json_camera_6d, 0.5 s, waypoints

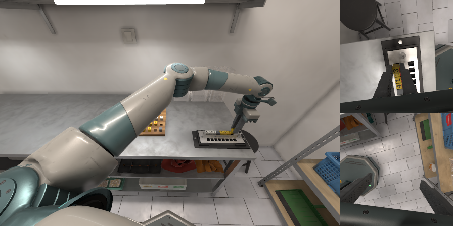R 570 253 183, 0 76 65, 91 27 -31, 128. L 361 90 630, 0 76 65, -2 65 -76, 20. Base. Head 24 41. Camera 550, 0 -75 -66
{"right": {"position": [0.570, 0.253, 0.183], "rotation": [0.408, -0.598, 0.690, 0.913, 0.266, -0.309], "gripper": 0.128}, "left": {"position": [0.361, 0.090, 0.630], "rotation": [1.000, 0.008, -0.015, -0.017, 0.654, -0.756], "gripper": 0.020}, "base": [0.000, 0.000, 0.000], "head": [0.420, 0.713]}

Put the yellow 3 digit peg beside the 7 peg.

{"right": {"position": [0.570, 0.253, 0.183], "rotation": [0.408, -0.599, 0.689, 0.913, 0.266, -0.309], "gripper": 0.128}, "left": {"position": [0.361, 0.102, 0.640], "rotation": [1.000, 0.008, -0.015, -0.017, 0.654, -0.756], "gripper": 0.000}, "base": [0.000, 0.000, 0.000], "head": [0.417, 0.713]}
